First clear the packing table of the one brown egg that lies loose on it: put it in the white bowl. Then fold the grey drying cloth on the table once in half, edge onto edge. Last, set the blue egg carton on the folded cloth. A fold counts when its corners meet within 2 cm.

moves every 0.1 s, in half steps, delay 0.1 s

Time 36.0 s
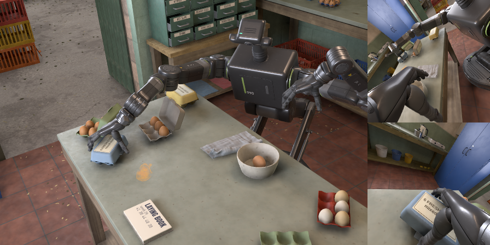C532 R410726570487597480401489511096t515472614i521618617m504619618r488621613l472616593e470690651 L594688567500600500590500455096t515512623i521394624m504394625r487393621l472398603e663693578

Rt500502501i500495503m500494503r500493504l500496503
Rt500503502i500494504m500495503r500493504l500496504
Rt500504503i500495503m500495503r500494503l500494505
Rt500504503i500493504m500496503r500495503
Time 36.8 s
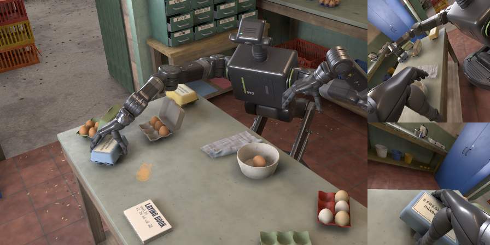C532 R410726570487597480401489511096t516478618i521611621m504606625r488606622l472604602e470690651 L594688567500600500590500455096t515512623i521394624m504394625r487393621l472398603e663693578

Rm500494500r500495500
Rt500499500m500494500r499495500
Rt500503502i500497501m500499501r499499500l500501499
Rt500510504i500494502m500499500r500501500l501500500
Rt500516506i500491503m500497501l500499501
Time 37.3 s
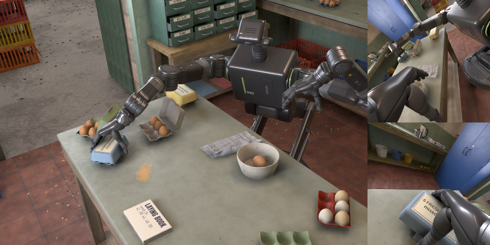C532 R410726570487597481401489511096t516477617i521610622m504601625r487599622l472603603e470690651 L594688567500600500590500455096t515512623i521394624m504394625r487393621l472398603e663693578

Rt499515505m500495501l500498501
R498502504500502500500t498512504m500494501l500499501
Rm500493501l500501499
hold
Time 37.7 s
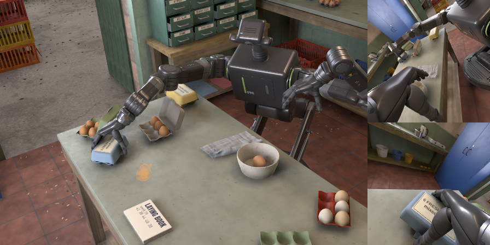C532 R410725570488597480401490511096t517481620i521608622m504603625r488601622l472603603e470690651 L594688567500600500590500455096t515512623i521394624m504394625r487393621l472398603e663693578

Rt497510502m500493500l500497502
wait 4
R506502501500502500500
R516502500500506500500
R532502497500510500500t496509502i500492503
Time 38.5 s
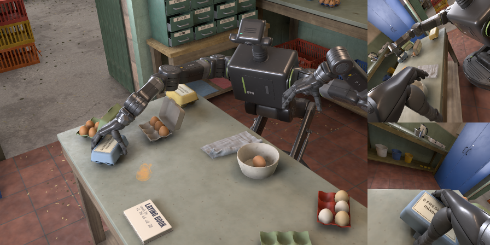C532 R410725570488597481401490511096t516481620i521608622m504603625r488601622l472603603e470690650 L594688567500600500590500455096t515512623i521394624m504394625r487393621l472398603e663693578

R548502493500514502500
R558502492500518500500i500489503m501492501 L500496502
R562502492500522500500
R561502490500520500500t496508501i500490503
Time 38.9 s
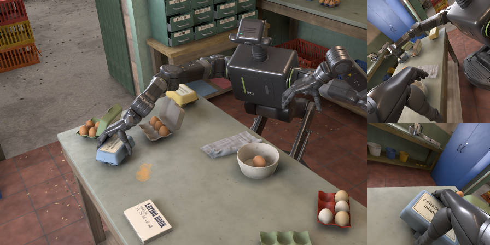C532 R417725569486597482403489521096t516481620i521609622m504603625r488601621l472603603e472689649 L594688567500600500590500455096t515512623i521394624m504394625r487393621l472398603e663693578

R558502492500520500500 L500498502
R548502495498514500500
R536502497498510498500
R520502500500506498500
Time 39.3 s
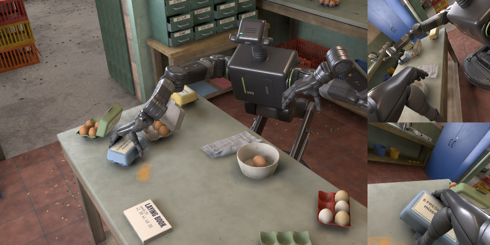C532 R428725567483597484406489533096t515481619i521607623m505603625r488601621l472603603e477688644 L594688567500600500590500455096t515512623i521394624m504394625r487393621l472398603e663693577

hold
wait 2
Rt499505502i500496502m500496501l500498501
Rt500501500i500499500m500499500l500499500
Rt500499500i500500499m500501500r500501500l500501500
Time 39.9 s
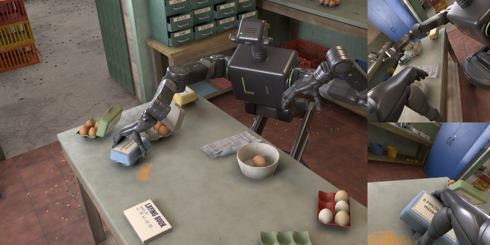C532 R430725566483597484407490535096t515480619i521608622m505603625r488601621l472603603e479688643 L594688567500600500590500455096t515512623i521394624m504394625r487393621l472398603e663693577

Rt500499499i500500499m500501500r500502500l500501500
Rt498499499i500502499m500502500r500503500l500501500
Rt500498499i500503499m500502500r500503500l500502498
Rt504493495i500508495m500510495r500510496l500507495
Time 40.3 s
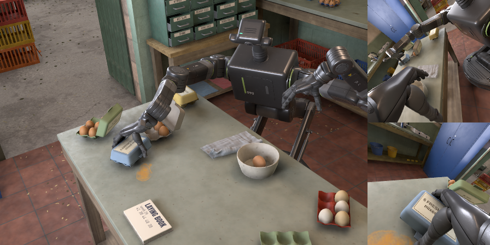C532 R431726566484597484407490535096t515478618i521609621m505605625r488603622l472604602e479689643 L594688567500600500590500455096t515512623i521394624m504394625r487393621l472398603e663693577

Rt502490493i500511493m500515491r500513493l500514489
Rt496494496m500515491r500516490l500511491
Rt497499499r500510494l499507494
Rt499502501r500506496
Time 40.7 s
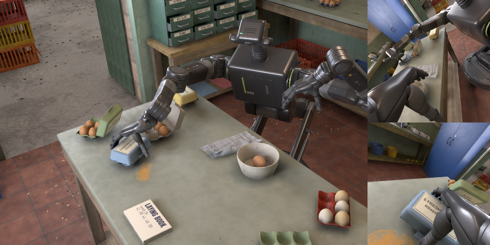C532 R431726566484597484407490535096t516469612i521620615m505619617r488618615l472616593e479689643 L594688567500600500590500455096t515512623i521394624m504394625r487393621l472398603e663693577

R501498506497500494500r500502499
R501498506495502488500
R501498508490502483500i500501500
R501498508490502479500
